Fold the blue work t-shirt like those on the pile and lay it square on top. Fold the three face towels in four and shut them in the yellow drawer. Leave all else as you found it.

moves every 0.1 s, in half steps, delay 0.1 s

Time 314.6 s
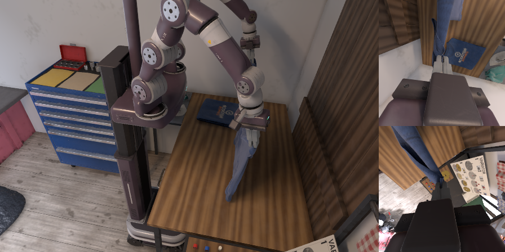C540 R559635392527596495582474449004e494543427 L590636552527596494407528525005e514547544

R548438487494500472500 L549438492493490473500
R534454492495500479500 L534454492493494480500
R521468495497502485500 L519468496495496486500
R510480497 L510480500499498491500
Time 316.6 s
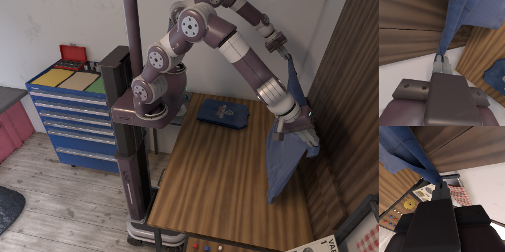C540 R601627384572568486556431455004e508552422 L632627544572568486434574512005e528558544

R497562500500500503500 L497564502500498500500e507558500
R471560504500500510500 L469562508501498509500
R447560509502502513500 L448558510504500512500
R435558513502502513500 L438556513504500512500
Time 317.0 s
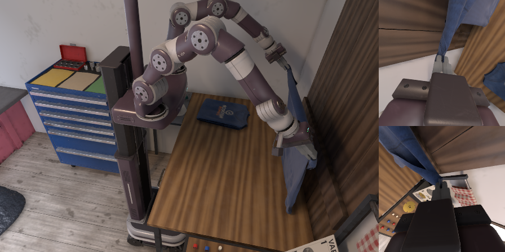C540 R602641383572568486557431455004e512559419 L633642544571569487433573513005e530569544

R435558513503500515500 L436556514502500513500
R439556512503500518500 L441556514502500516500
R441558511504500519500 L442556512504500519500
R441556511503500518500 L444554511506500518500
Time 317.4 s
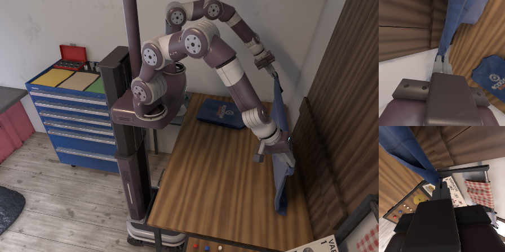C540 R589654386564576487564439453004e510562419 L620654546564576487426565514005e527570545

R439552512503500518500 L441552514504498519500
R435546513503500518500 L435550515503498518500
R433546514504500519500 L433548514503500518500e491510504
R435548513504500519500 L433546514504500519500
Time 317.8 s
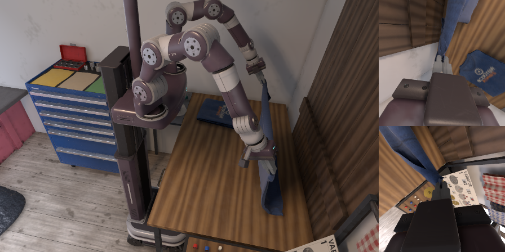C540 R576666388553584490571449452004e509563418 L607666549553584490417554516005e526570546

R435550513501502519500 L435548515506500518500
R435548513501502519500 L436550514506500518500
R435546513503500518500 L438548513504500519500
R435550513504500519500 L436548514504498519500
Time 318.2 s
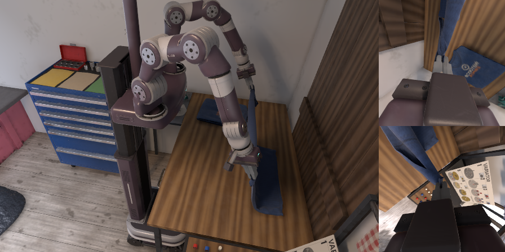C540 R562677391541591491577461450004e509565416 L593677551541591492411542517005e525572547

R437548512504500519500 L436548514504498519500
R437548512504500519500 L438548513503500518500
R437548512503500520500 L438548513504500519500
R436550514501500519500 L436548514504500519500
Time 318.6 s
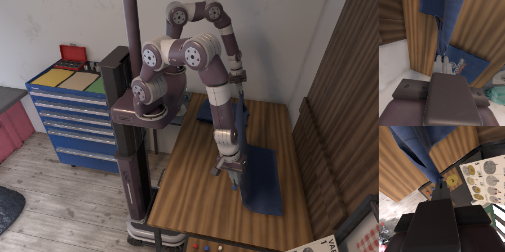C540 R549688393528596495582474449004e510569413 L580688554528596494406528518005e528574549

R436550514503500518500e505530486 L438548513506500518500
R438546513504500519500e507530485 L436548514506500518500
R437546512503500520500 L438548513506500518500
R437548512501500519500 L438548513505500516500
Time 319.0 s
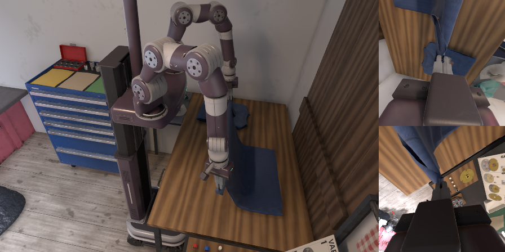C540 R535699396513599498585487449004e512575410 L566699557513599497403514519005e534578551

R439550512502500513500 L439548512502500513500
R442550512500502507500 L442548512
R442548512499500506500 L439550512502500503500
R441544511 L441548514504500505500
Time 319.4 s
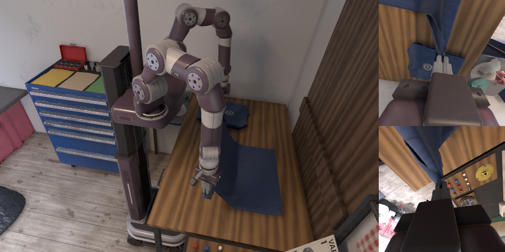C540 R523711398503600499585497448004e511585407 L554711559504600499402504519005e536585555

R451538508500500503500 L453540510
R464532509 L465532506501498502500
R476522505500500503500 L475520503501498502500
R486510501 L485510503501500502500
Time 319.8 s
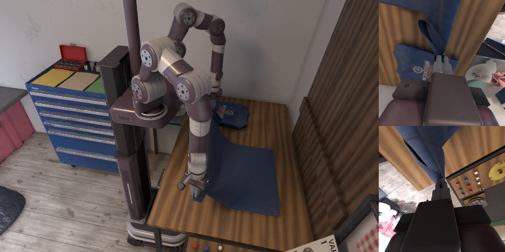C540 R512720401501600500586499449004e505594407 L543720561501600499402501518005e533594557

R493504500 L492504503
hold
hold
hold
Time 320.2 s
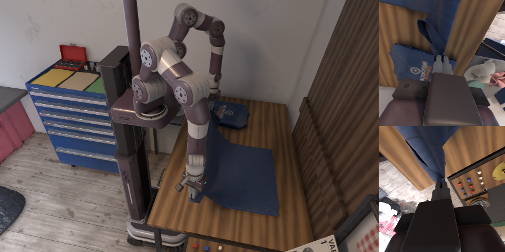C540 R511722401500600500586500449004e504595407 L542722561500600500402500519005e533595558

hold
hold
hold
hold
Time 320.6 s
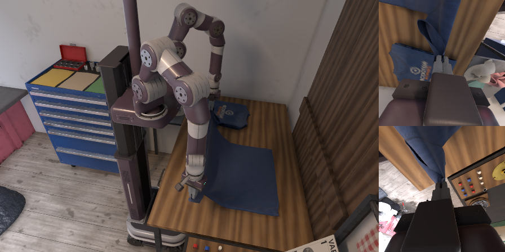C540 R511722401500600500586500449004e504595407 L542722561500600500402500519005e533595558

hold
R496498501
hold
hold
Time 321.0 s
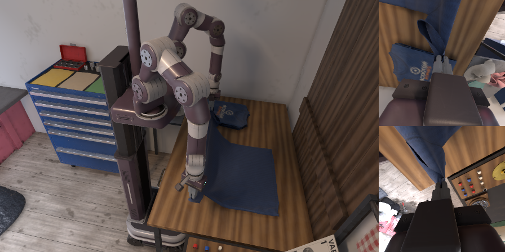C540 R511722401500600500586500449004e504595407 L542722561500600500402500519005e533595558

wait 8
B499500500
B491500500
R497498500 B477500500
B463500499
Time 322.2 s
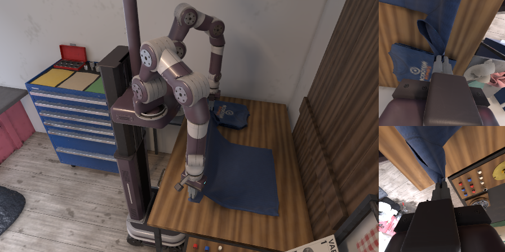C540 R510722401500600500586500449004e502595408 L541722561500600500402500519005e531595558

B453501499
B446501499
B443500499
B445500499
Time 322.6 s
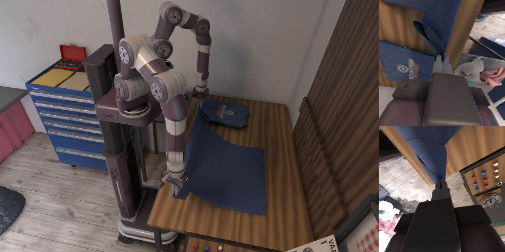C540 R489721405501600500586499448004e482595412 L521721566500600500402500519005e511595562

R506502498500500503500 B452500499
B463500499
B475500500
B490500500
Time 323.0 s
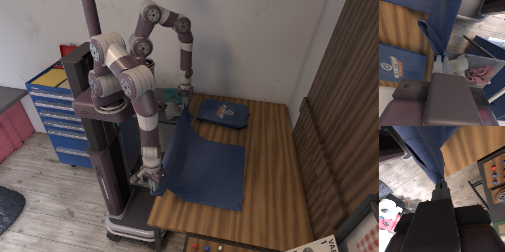C540 R467721409500600500585500448004e463595415 L499721569500600500402500519005e492595566

hold
hold
hold
hold
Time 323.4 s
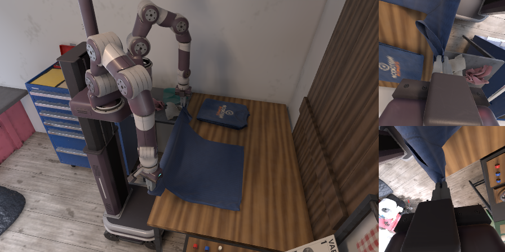C540 R466722409500600500585500448004e461595415 L498722570500600500402500519005e489595566

hold
hold
hold
hold
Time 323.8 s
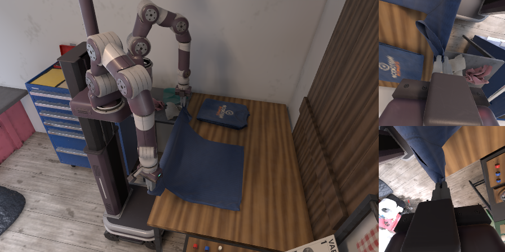C540 R466721409500600500585500448004e460595416 L498722570500600500402500519005e489595566

hold
hold
R493502500 L491500501
R488506504 L485504503
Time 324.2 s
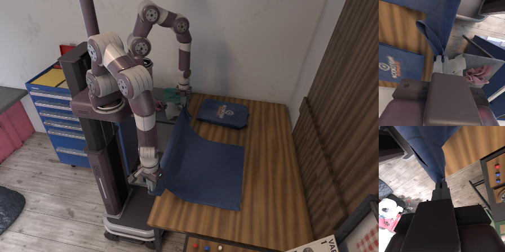C540 R466722409500600500585500448004e460595416 L498722570500600500402500519005e489595566

R481512504 L479512505
R475518506 L473520507
R469528508 L466530508
R467536509 L461536508
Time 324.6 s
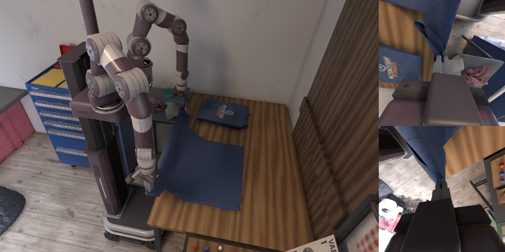C540 R463725410500600500585500448004e457598416 L494725571500600500402500519005e486598567

R473532507 L470532507
R481526504 L481526504
R485524503500498500500 L485524503
R487526502 L485526503
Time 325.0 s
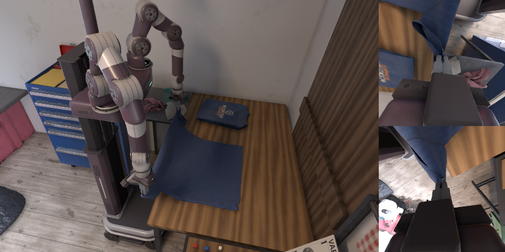C540 R457732411500600500585500448004e452606418 L488732572500600500402500519005e480606568

R482538503 L482538503
R481550504499500498500e511548465 L480550503e527548530
R484554505 L482554503
R495560506 L490554503
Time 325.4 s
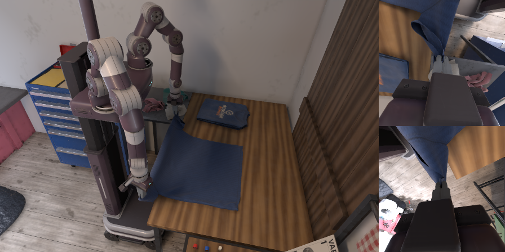C540 R453740412498600500586502449004e451614416 L484741572500600500402500519005e483614572

R500560503 L500556500
R506556498 L508556497
R515550497 L515550497
R525542494 L526542496
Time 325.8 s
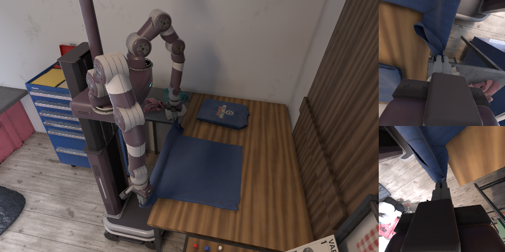C540 R453754412500600500586500449004e453627413 L484754572500600500402500519005e485627573

R540532491 L540532493
R550524491 L550524491
R555516490 L555516490
R556508489 L556508489
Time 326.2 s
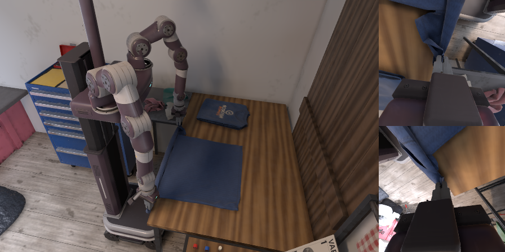C540 R462762411500600500586500449004e459636415 L492762571500600500402500519005e489636569

R557504486 L556502492
R554504486 L553502491
R546500489e495516531 L546500491
R537500493 L537498493
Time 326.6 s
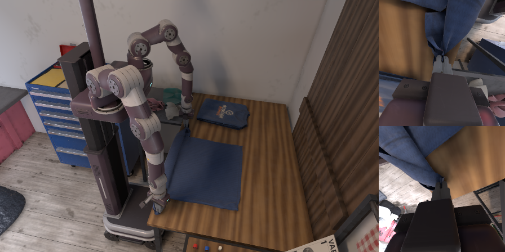C540 R474764408500600500586501449004e466638416 L505764568500600500402500519005e494638565

R524498495 L524498495
R512500496 L516498498
R508500497
hold
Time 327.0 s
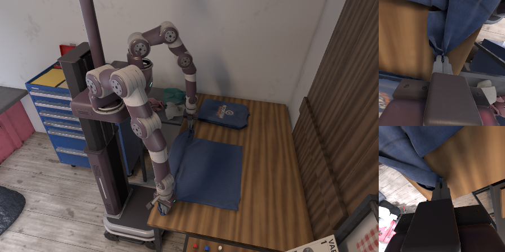C540 R480764407499600500586500449004e465640420 L511764567500600500402500519005e496639563

hold
hold
R497500500500500500531 L498500501500500500530
hold
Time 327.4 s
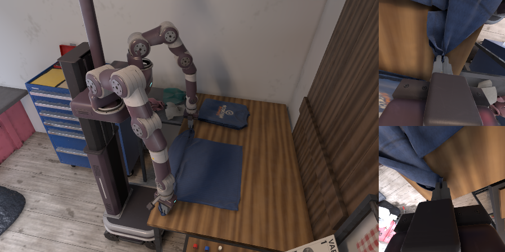C540 R480764407500600500586500449007e465640420 L511764567500600500402500519005e496639563

hold
hold
hold
hold
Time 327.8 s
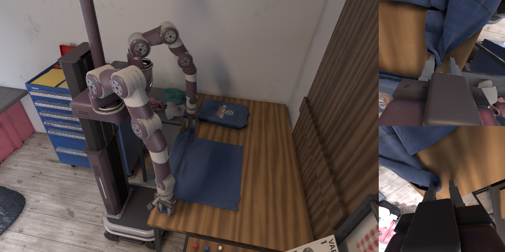C540 R480764407499600500586500449035e465641420 L511764567500600500402500519035e496639563

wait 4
R498498501
hold
hold
hold
R497490500 L498488501
R496476498 L498474504
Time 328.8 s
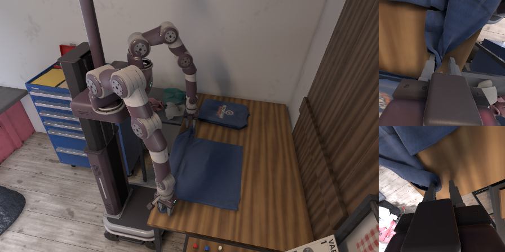C540 R480764407499600500586500449035e465640420 L511764567500600500402500519035e496639563

R496456495500500497500 L499456506
R495440494 L498440507500498500500
R499428496500508497500 L501426502499486498500
R507420500500518497500 L506418495498474497500
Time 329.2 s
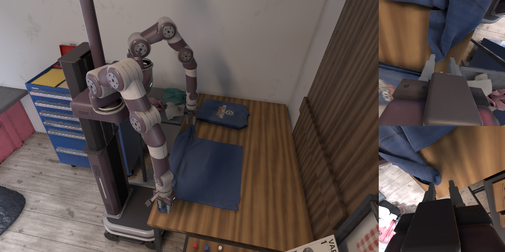C540 R480755406501600500586499449035e464631419 L511755568500600500402500519035e496630564

R517418503502522496500 L513418488496468495500
R525422507501524494500 L519424481496466495500
R530428510501524494500 L524430475498466497500
R534434510501524494500 L527434473498466497500
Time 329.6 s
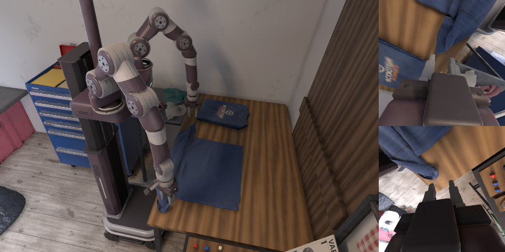C540 R484738407505600499577496436035e464615421 L514738566505600499400505496035e494613561

R533438511502524496500 L526438471496464495500
R532440514504524495497 L524440472494464495500
R531440515504526492500 L523442474492466496500
R526444516504528492500 L520444473491466494497
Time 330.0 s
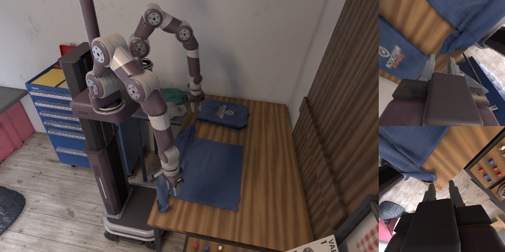C540 R491724409509600498564493423032e464602425 L520724560509600499405508469035e494600557

R525446517506528491500 L518446474491466494500
R527446517506528491497 L517448473491466494500
R529448519506528491500e501456514 L519448471491466494500e490478493
R527450520506528491500 L519450471489466495496
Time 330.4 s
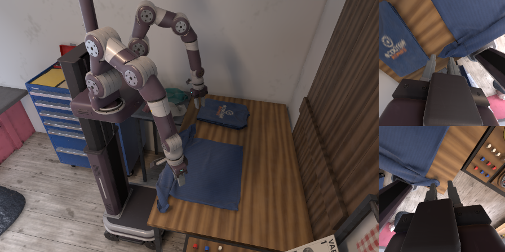C540 R497712413515599499545492411029e462593429 L525712554514599495417510445032e491590553

R529450519506528491500 L520450473490466493500
R526452523506528491496 L516454474490466493500
R526452523506528491500 L514454472491466494500
R525456524506528491500 L514456472491468494496
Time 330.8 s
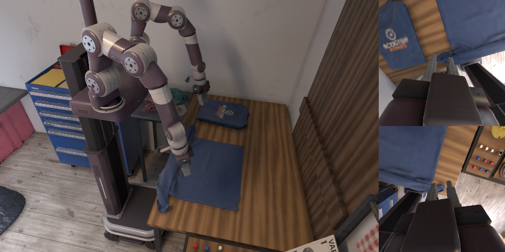C540 R504701417522598498524493403025e462583433 L529701548521598493435508424028e487582550

R526460523505528489500 L516458471491468494500
R526462526506526491496 L515462469491468494500
R526464528506526491500 L515464469490466493500
R524466527506526491500 L514466472490468493497
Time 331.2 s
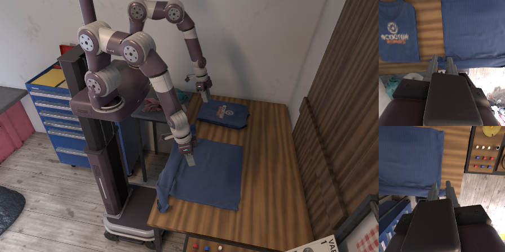C540 R510692423528596496502496400021e462577438 L533692541527596493457505410024e485575546

R519472523506522491500 L511472477492474496500
R516478518504518492500 L507480480493478498500
R511486515502512496500 L505488486496486498500
R506492508502506499500 L502492493498492497500
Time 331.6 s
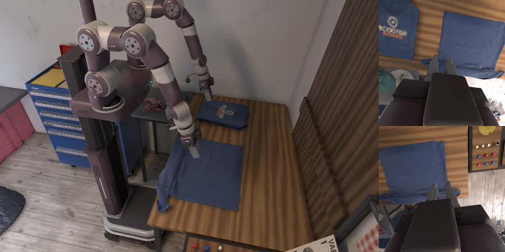C540 R514686428534594494484499401021e462572442 L536686536532594493478501402021e484571542

R502496503 L500496497
hold
hold
hold
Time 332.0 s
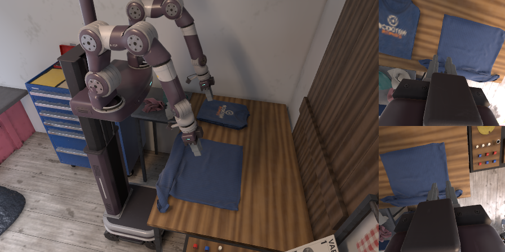C540 R516685429534594494481500402021e463571442 L537685535534594494481500402021e484570542

hold
B503500500
B511500500
B523499501
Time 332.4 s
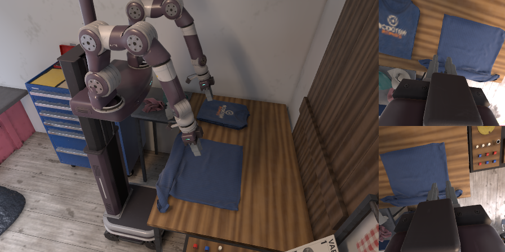C540 R516685429534594494482500402021e464571442 L537685535534594494481500402021e484570542

B535499501
B545499501
L512504496 B550498501
B554498501
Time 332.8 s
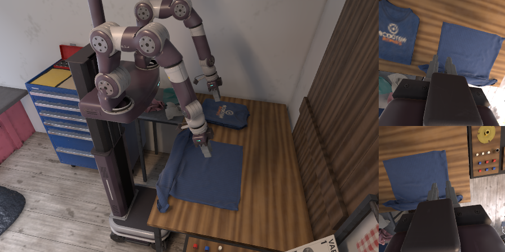C540 R529685426534594494482500402021e478571439 L550685532534594494481500402021e498571539

B554498501
B550498501
B545499501
B536499501
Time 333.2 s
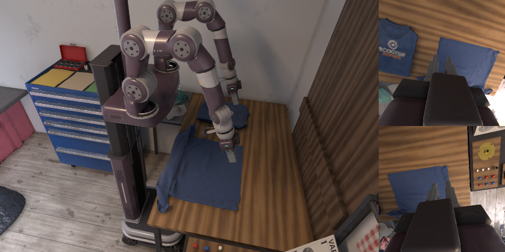C540 R554686421534594494482500402021e500571434 L574686526534594494482500402021e520570533

B525499501
B513499500
hold
hold
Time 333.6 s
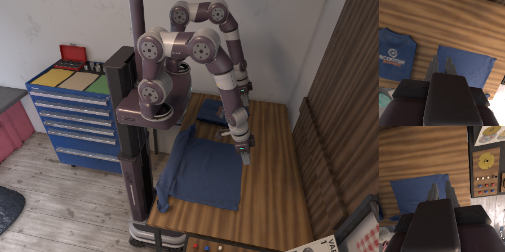C540 R566686418534594494482500402021e511571432 L586686524534594494482500402021e531570531

hold
hold
hold
hold
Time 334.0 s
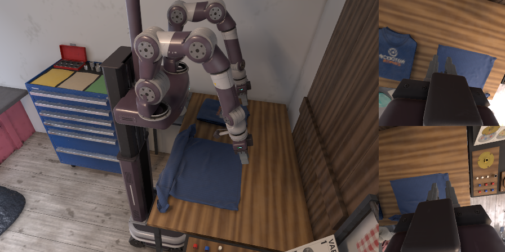C540 R564685418534594494482500402021e512571431 L584685524534594494482500402021e532570531

hold
hold
hold
R496500501 L496500501
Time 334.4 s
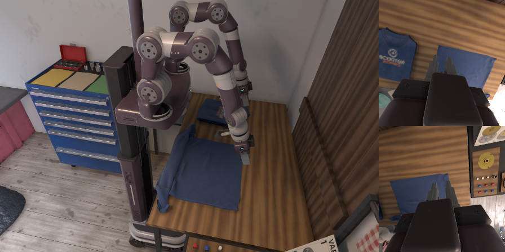C540 R565685418534594494482500402021e512571431 L585685524534594494482500402021e532570531

R500510500e504510499 L500510500e504510499
R502520499e503520500 L502520499e503520500
R500526500e500528500 L500526500e500528500
R497534500e498536501 L498534501e498536501
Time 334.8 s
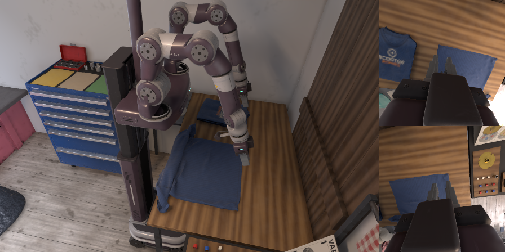C540 R565688418534594494482500402021e512573431 L585688524534594494482500402021e532573531

R496542501e500544500 L497542502e498544501
R496548501e500552500 L496548501e500552500
R498548501e500550500 L497548500e500550500
R498544501e500546500 L497544500e500546500
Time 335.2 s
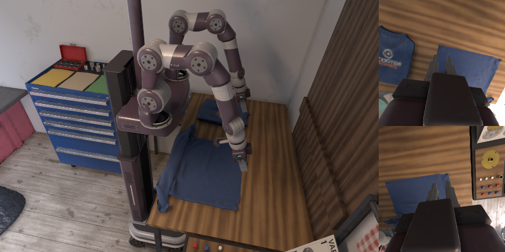C540 R565698418534594494482500402021e512583431 L585698524534594494482500402021e532583531

R498544501e500544500 L498544501e500544500
R497542500e500544500 L498542501e500544500
R497540500e500542500 L498540501e500542500
R497540500e502542499 L497540500e502542499
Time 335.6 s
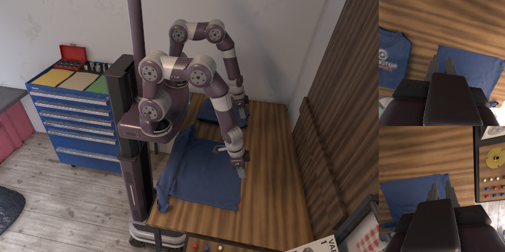C540 R565708418534594494482500402021e512593431 L585708524534594494482500402021e532593531

R498538501e502540499 L497538500e502540499
R498536501e500538500 L498536501e500538500
R498538501e500540500 L498538501e500540500
R497540500e500542500 L497540500e502542499
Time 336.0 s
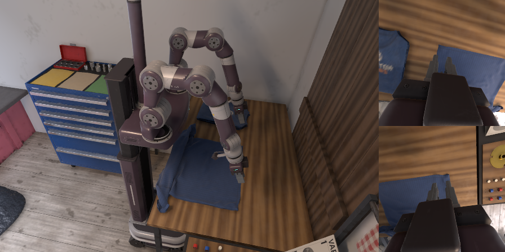C540 R565717418534594494482500402021e512602431 L585717524534594494482500402021e532602531

R497538500e500540500 L497538500e502538499
R497538500e502540499 L498538501e500540500
R498538501e502540499 L498538501e500540500
R498538501e500540500 L498538501e500540500
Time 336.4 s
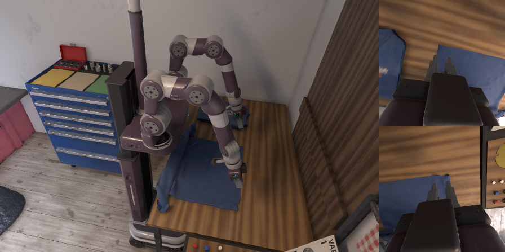C540 R565726418534594494482500402021e512611431 L585726524534594494482500402021e532611531

R498536501e500538500 L497536500e500538500
R497534500e500536500 L497534500e500536500
R497534500e500536500 L498534501e502536499
R498534501e502536499 L498534501e503536500
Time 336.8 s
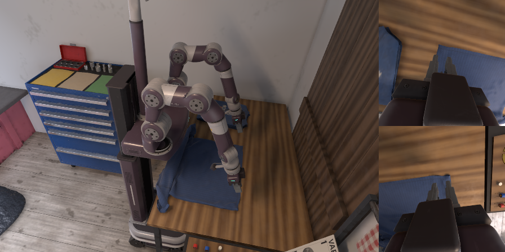C540 R565734418534594494482500402021e512620431 L585735524534594494482500402021e532619531

R498534501e502534499 L498534501e500534500
R498532501e500534500 L498532501e500534500
R499528498e500532500 L497528500e500530500
R497522500e499526498 L497522500e499526498
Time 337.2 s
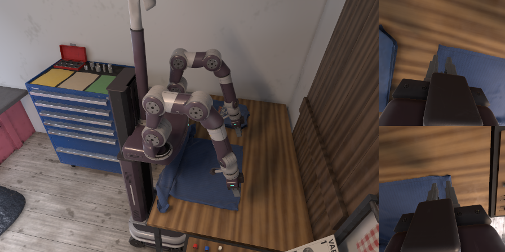C540 R565742418534594494482500402021e512628431 L585742524534594494482500402021e532627531

R498514501e500516500 L500514500e500516500
hold
Re502502499 Le500502500
hold
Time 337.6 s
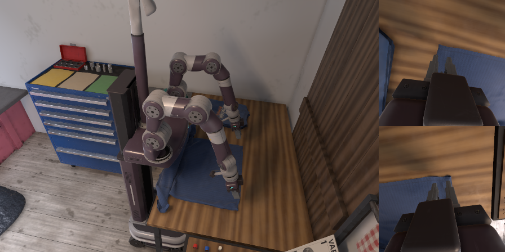C540 R565746418534594494482500402021e512631431 L585746524534594494482500402021e532631531

R497500500
hold
L497500500
R498504501 L497504500
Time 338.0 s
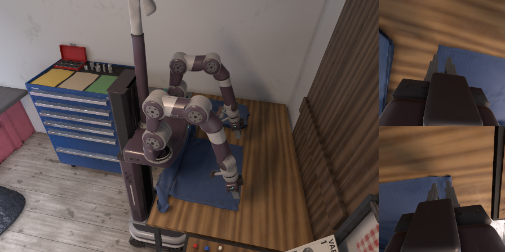C540 R565746418534594494482500402021e512631431 L585746524534594494482500402021e532631531

R498510501 L500508497
R500516500 L502518496
R503524500 L505526494
R503536500 L509534491
